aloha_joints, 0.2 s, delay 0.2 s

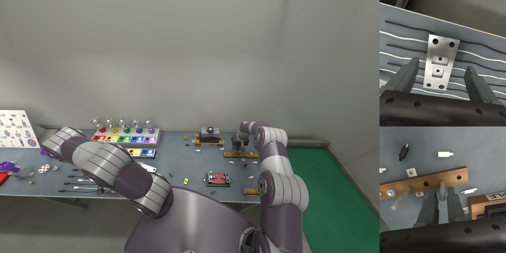R joints -12 62 14 61 1 43 -9, 562 -82 101, -1 0 -100, -35 94 1, 20. L joints 90 40 39 89 1 13 -66, 62 550 61, 0 0 -100, -42 91 0, 84. Torso joints 797. Base. Camera 14 33 869, 60 26 -76, 39 -92 0
[1.570, 0.692, 0.673, 1.548, 0.013, 0.224, -1.145, 0.89, -0.205, 1.084, 0.240, 1.066, 0.009, 0.759, -0.162, 0.21, 0.797, 0.000, 0.000, 0.000]

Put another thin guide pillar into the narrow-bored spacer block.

[1.570, 0.692, 0.673, 1.548, 0.012, 0.224, -1.144, 0.89, -0.205, 1.090, 0.246, 1.066, 0.010, 0.740, -0.163, 0.21, 0.797, 0.000, 0.000, 0.000]
